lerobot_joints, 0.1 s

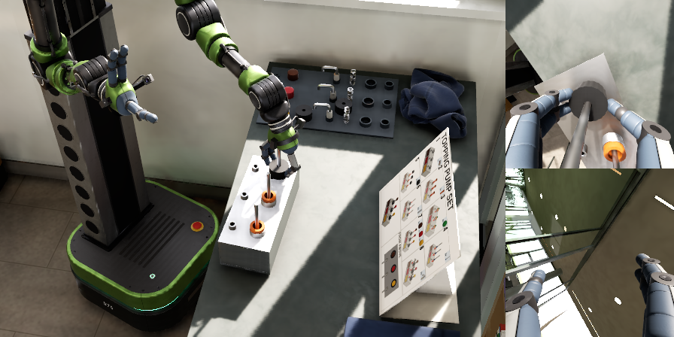R joints 21 -18 142 3 -30 -3, 490 -375 628, 68 -24 69, -65 24 72, 126, tips 0 -75 146, 12 74 147, -12 74 147. L joints -24 22 68 -7 -57 -167, 599 -1 133, -11 2 -99, 97 -22 -12, 46, tips 0 31 145, 12 -32 146, -12 -32 147. Torso joints 791. Base. Camera 1338 -1191 1551, -40 58 -71, 84 55 -3
{"right_j1.pos": 21.3, "right_j2.pos": -17.7, "right_j3.pos": 141.7, "right_j4.pos": 2.9, "right_j5.pos": -30.0, "right_j6.pos": -2.6, "right_grip.pos": 100, "right_thumb_x.pos": 0.0, "right_thumb_y.pos": -74.9, "right_thumb_z.pos": 145.6, "right_index_x.pos": 11.5, "right_index_y.pos": 73.7, "right_index_z.pos": 146.7, "right_middle_x.pos": -11.5, "right_middle_y.pos": 73.7, "right_middle_z.pos": 146.7, "left_j1.pos": -24.0, "left_j2.pos": 22.3, "left_j3.pos": 67.9, "left_j4.pos": -7.1, "left_j5.pos": -57.4, "left_j6.pos": -166.8, "left_grip.pos": 36, "left_thumb_x.pos": 0.0, "left_thumb_y.pos": 31.2, "left_thumb_z.pos": 144.6, "left_index_x.pos": 11.5, "left_index_y.pos": -31.5, "left_index_z.pos": 146.1, "left_middle_x.pos": -11.5, "left_middle_y.pos": -31.7, "left_middle_z.pos": 146.6, "t1.pos": 791.2, "forward.pos": 0.0, "left.pos": 0.0, "turn_left.pos": 0.0}

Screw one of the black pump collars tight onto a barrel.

{"right_j1.pos": 21.2, "right_j2.pos": -17.6, "right_j3.pos": 141.7, "right_j4.pos": 2.6, "right_j5.pos": -30.0, "right_j6.pos": -2.4, "right_grip.pos": 100, "right_thumb_x.pos": 0.0, "right_thumb_y.pos": -74.8, "right_thumb_z.pos": 145.6, "right_index_x.pos": 11.5, "right_index_y.pos": 73.6, "right_index_z.pos": 146.8, "right_middle_x.pos": -11.5, "right_middle_y.pos": 73.6, "right_middle_z.pos": 146.8, "left_j1.pos": -23.7, "left_j2.pos": 22.3, "left_j3.pos": 67.7, "left_j4.pos": -6.2, "left_j5.pos": -57.3, "left_j6.pos": -168.3, "left_grip.pos": 24, "left_thumb_x.pos": 0.0, "left_thumb_y.pos": 15.3, "left_thumb_z.pos": 140.5, "left_index_x.pos": 11.5, "left_index_y.pos": -16.7, "left_index_z.pos": 143.3, "left_middle_x.pos": -11.5, "left_middle_y.pos": -17.9, "left_middle_z.pos": 143.6, "t1.pos": 791.1, "forward.pos": 0.1, "left.pos": -0.2, "turn_left.pos": 0.0}
